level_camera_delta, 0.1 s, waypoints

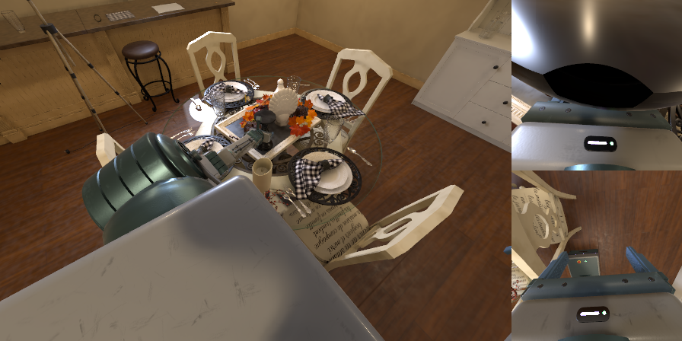R 688 535 110, 0 100 0, 57 0 -82, 110. L 51 766 871, 33 50 80, 93 0 -38, 76. Camera 1619, 0 79 62, 100 0 0

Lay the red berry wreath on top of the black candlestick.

R500500500500500500500 L495490485500500500500
